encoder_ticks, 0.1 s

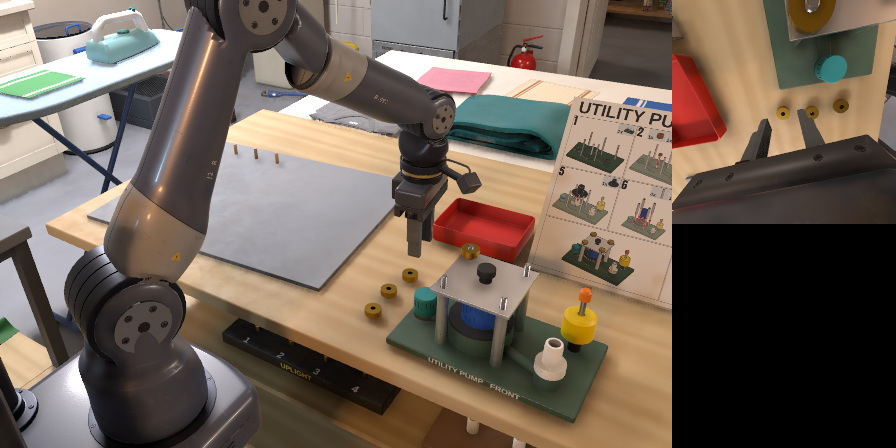R joints 22 37 84 0 59 64, 496 -172 90, 0 0 -100, -100 -9 0, 40. Torso joints 487. Base. Camera -275 -528 651, 70 47 -53, 54 -84 -4
2293,2466,3005,2047,2718,2771,40,487,0,0,2048

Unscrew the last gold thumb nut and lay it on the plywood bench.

2336,2423,2967,2046,2800,3031,40,487,0,0,2048
